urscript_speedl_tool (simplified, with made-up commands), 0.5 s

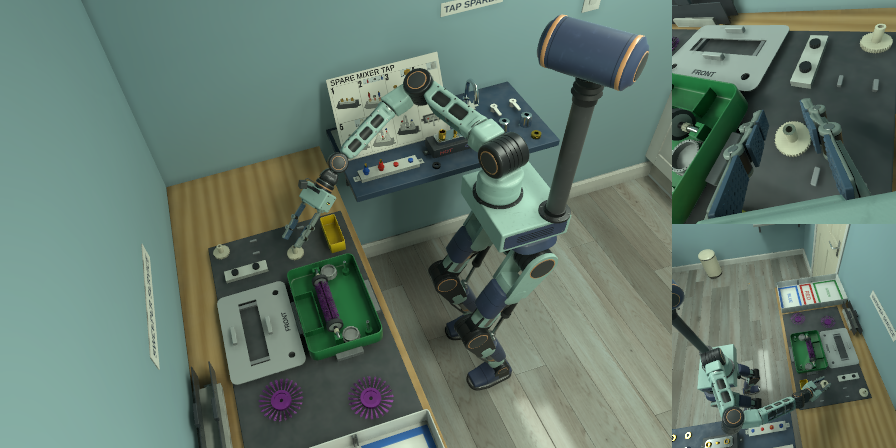R -279 1401 1203, -57 57 -59, -72 0 69, 45. Base. Camera 1490, -8 74 66, 99 10 0

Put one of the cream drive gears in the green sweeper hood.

speedl(in_tool([-0.050, 0.000, 0.035, 0.00, -0.02, 0.00]), a=5)
rq_move(173)
set_base([0.000, 0.000, 0.000])
